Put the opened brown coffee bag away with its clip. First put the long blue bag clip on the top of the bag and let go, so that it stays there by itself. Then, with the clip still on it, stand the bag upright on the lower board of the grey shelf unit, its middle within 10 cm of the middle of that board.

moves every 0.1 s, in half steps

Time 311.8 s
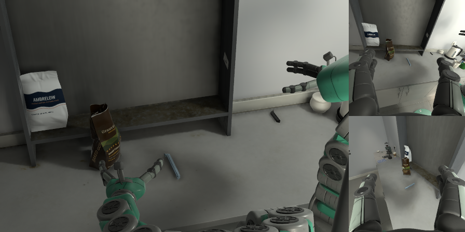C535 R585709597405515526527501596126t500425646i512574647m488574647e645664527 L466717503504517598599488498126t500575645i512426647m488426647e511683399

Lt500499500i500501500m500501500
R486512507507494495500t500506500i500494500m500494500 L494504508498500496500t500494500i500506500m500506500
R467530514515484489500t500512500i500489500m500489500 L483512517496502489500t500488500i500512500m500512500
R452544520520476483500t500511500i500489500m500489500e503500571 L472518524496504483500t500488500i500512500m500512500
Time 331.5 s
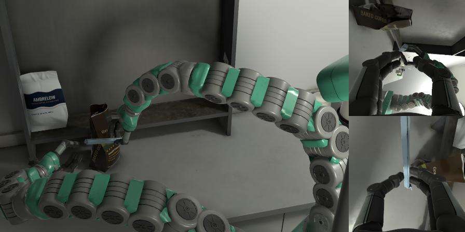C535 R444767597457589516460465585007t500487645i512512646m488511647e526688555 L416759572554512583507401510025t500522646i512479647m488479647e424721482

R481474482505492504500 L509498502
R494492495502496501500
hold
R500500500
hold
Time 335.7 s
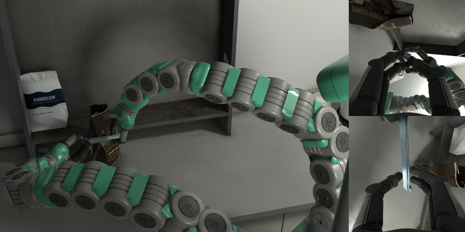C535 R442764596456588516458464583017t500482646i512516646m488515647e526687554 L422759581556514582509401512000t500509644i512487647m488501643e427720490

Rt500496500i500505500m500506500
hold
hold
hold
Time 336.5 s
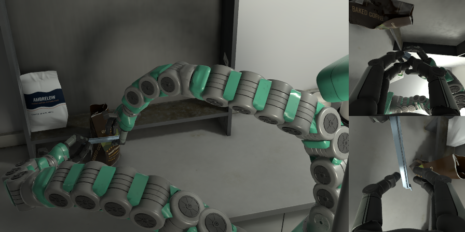C535 R444764596455587522473464589026t500478646i512521646m488521647e527687549 L422759581556514582509401512000t500509644i512487647m488501643e427720490

R507500501496532507500
R504500501498532509500
R504500501494530508500
R504500501491526508500
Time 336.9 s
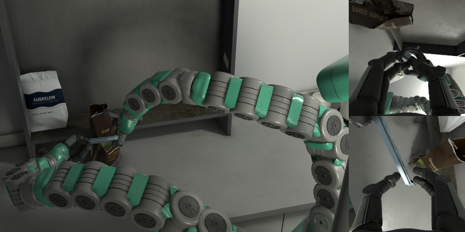C535 R445765597457585529498467594026t500478646i512521646m488521647e527688544 L422759581556514582509401512000t500509644i512487647m488501643e427720490

R504502501488524508500
R506502500488524508500
R506502500488524508500
R506502500488524508500
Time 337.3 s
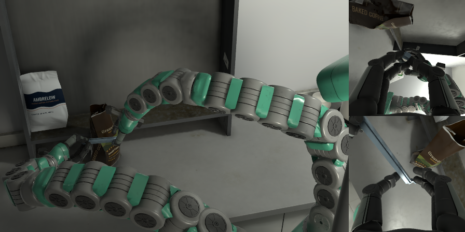C535 R446765597457585530517476595027t500477646i512521646m488522647e527688543 L422759581556514582509401512000t500509644i512487647m488501643e427720490

R504504501488524508500
R504504501488524508500t500502499m500499499
R506504500488524508500m500498499
R506504500488522508500t500504499
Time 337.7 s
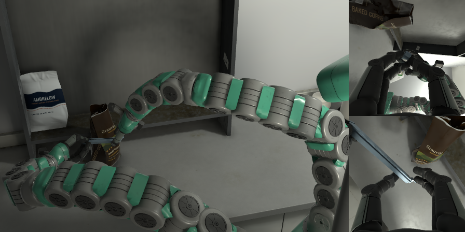C535 R447766597456585530536486592030t500475646i512521646m488523647e528688542 L422759581556514581509401512000t500509644i512487647m488501643e427720490

R503502500493514505500m500497499
R502500501497506500500t500506498i500498499m500496499
Rt500511497i500494499m500492498
Rt500515495i500491498m500489497
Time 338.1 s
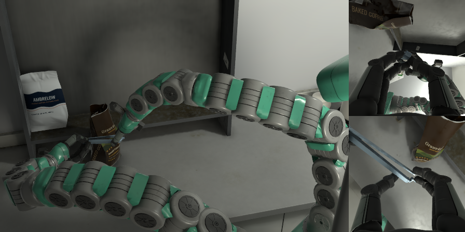C535 R447766597457585529541489591030t500474646i512519646m488524647e528688542 L422759581556514581509401511000t500509645i512487647m488501643e427720490

Rt500517494i500491497m500487496
Rt500515495m500488496
Rt500512496i500499499m500489497
Rt500510497i500502501m500491497
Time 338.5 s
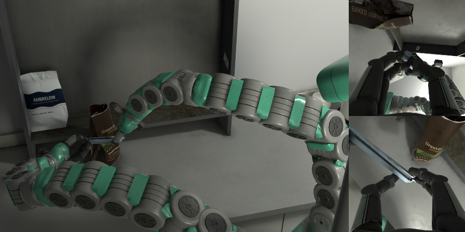C535 R447766596457585530541489591024t500476645i512511643m488524647e528688542 L422759581556514581509401511000t500510645i512487647m488501643e427720490

R500500500500500500500i500503501
hold
hold
hold
Rt500506498m500494498
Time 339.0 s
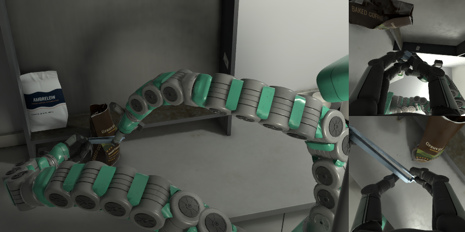C535 R447766596457585529540489591026t500476645i512514644m488524647e528688542 L422759581556514581509401511000t500509645i512487647m488501643e427720490

Rt500501500m500499500
Rt500499500m500501500
Rt500499500i500502500m500502500 Lt500488495i500520491
Rt500499500i500503500m500502500
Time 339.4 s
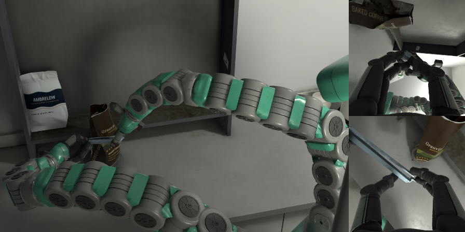C535 R447766596457585529540489591030t500473646i512514644m488526647e528688542 L422759581556514582509401511000t500510645i512487647m488501643e427720490

Rt500499500i500503500m500502500
Rt500495500i500511501m500505500
Rt500488499i500518502m500511499
Rt500481499i500522502m500517499
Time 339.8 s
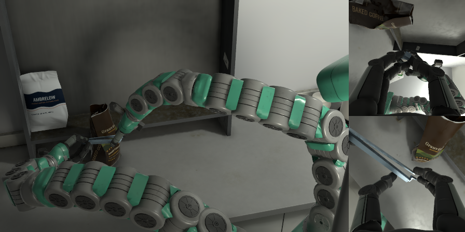C535 R447766597457585530541489591043t500468646i512524645m488532647e528688542 L422759581556514582509401512000t500510645i512487647m488501643e427720490

Rt500482499i500523501m500518499 L500500500
Rt500483500i500521500m500517500
Rt500484500i500521500m500517500
Ri500516500
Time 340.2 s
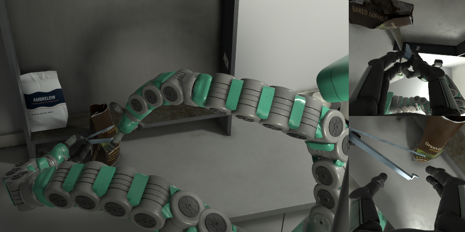C535 R447766597457585530541489591089t500446646i512550647m488553647e528688542 L422759581556514582509401512000t500510645i512487647m488501643e427720490

Rt500493500
hold
hold
hold
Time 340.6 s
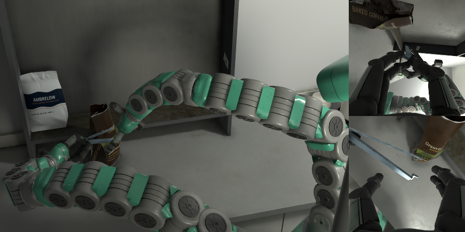C535 R447766596457585530541489591104t500439646i512560647m488560647e528688542 L422759581556514582509401512000t500510645i512487647m488501643e427720490

hold
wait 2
R501494498
R508476496
R510458498500498500500
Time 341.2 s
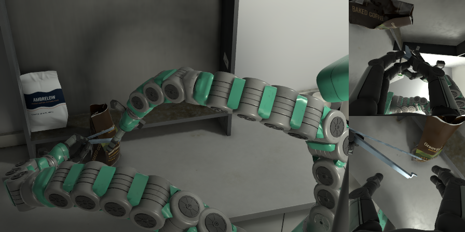C535 R448762596457585529541489591104t500439646i512560647m488560647e529687541 L422759581556514582509401512000t500510645i512487647m488501643e427720490

R504448508505486497500
R496452520512474492500 L496504499500498497500
R490470531516468490500 L483512496500494494500
R483484533516466490500 L468522491498488490500
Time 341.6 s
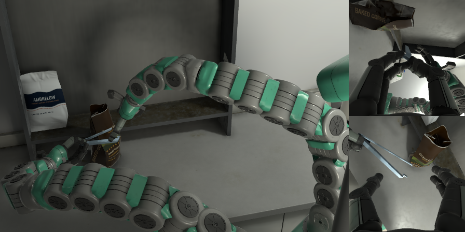C535 R447754601456585529521479595104t500439646i512560647m488560647e530682546 L419761580554513583505401512000t500510645i512487647m488501642e426721489

R480492536516464490500 L455532488499482486500
R479494537516464490500 L449536489499476483500
R479494537516464490500 L454534493496474481500
R482500534516464490500 L462528499496474481500
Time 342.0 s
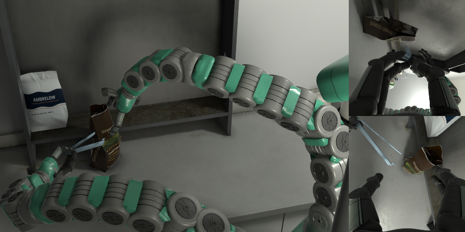C535 R443753609456585527492466594104t500439646i512560647m488560647e528684558 L408768579540509591489402514000t500510645i512487647m488501643e424727485

R482498534518464491500 L472520508496474481500
R480496536518464491500 L486514514497474479500
R480498536516464490500 L490508518497472482500
R480496533516464490500 L497502519497476485500
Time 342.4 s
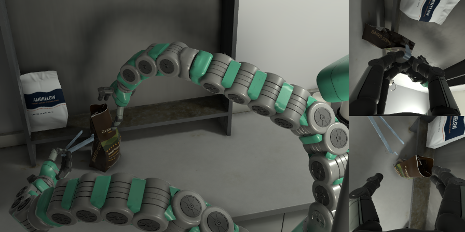C535 R438752616455586526464456583104t500439646i512560647m488560647e527688569 L405771582522506597472405512000t500510645i512487647m488501642e427727483

R482498534516464490500e496536567 L502500513498488490500
R480498536516464490500 Li500521490
R480496536516464490500
R479498537515466492500e483538557
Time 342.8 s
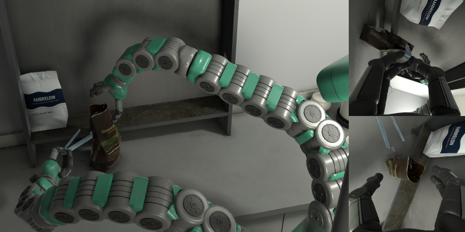C535 R434751624455586524440451563104t500439646i512560647m488560647e525697584 L405770583519506598469406511000t500510645i512487647m488501642e429726483

R479504537515466492500e476528540
R479512534515466489500e470532532
R481534531512472489500e467548533
R483552523508480491500
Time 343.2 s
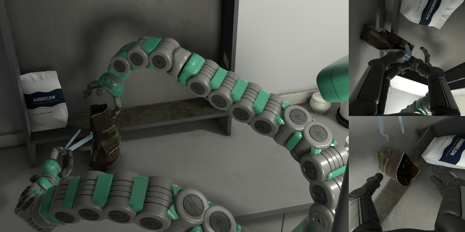C535 R430756632457587522424452543104t500439646i512560647m488560647e518706593 L405770583519506598469406512000t500510645i512487647m488501642e429726483

R490552512504490493500
R495550503500496494500
R497538500
R499526502
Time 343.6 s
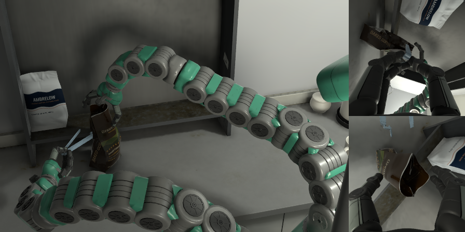C535 R429766632459589521421454540104t500439646i512560647m488560647e515713595 L405770583519506598469406512000t500510645i512487647m488501642e429726483

R500514500
hold
R500498500498500499500
hold
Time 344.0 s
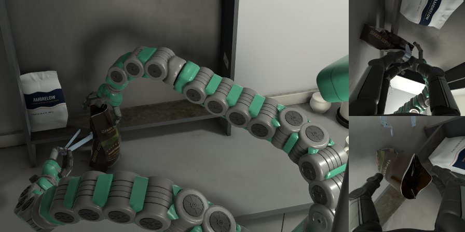C535 R428767633459589520421455540104t500439646i512560647m488560647e515714595 L405770583519506598469406512000t500510645i512487647m488501642e429726483

hold
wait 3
Rt500507500i500496500m500495500
Rt500513500i500490500m500489500
Rt500513500i500489500m500488500
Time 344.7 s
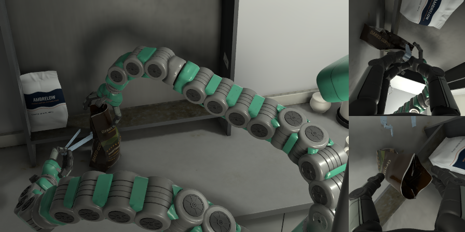C535 R429767633459589520421455540094t500445646i512556647m488556647e515714596 L405770583519506598469406512000t500510645i512487647m488501642e429726483

Rt500508500i500489500m500488500
Ri500489500m500488500
Rt500503500i500488500m500488500
Rt500505500i500488500m500488500
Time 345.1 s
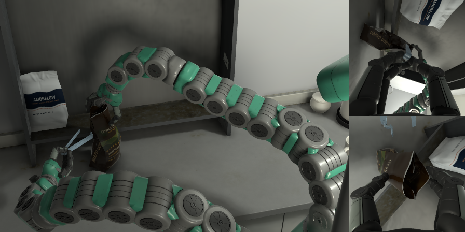C535 R429767633459589520421455541072t500453646i512543647m488541647e515714596 L405770583519506598469406512000t500510645i512487647m488501642e429726483

Rt500507500i500488500m500488500
Rt500508500i500488500m500488500
Rt500510500i500488500m500488500
Rt500512500i500487500m500488500
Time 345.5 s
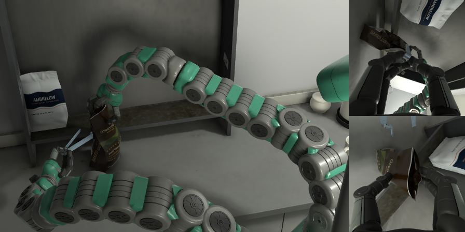C535 R429767633459589520421455540049t500462646i512529647m488528647e515714596 L405770583519506598469406512000t500510645i512487647m488501642e429726483

Rt500512500i500487500m500488500
Rt500512500i500488500m500489500
Rt500513500i500494500m500495500
Rt500513500i500496500m500496500
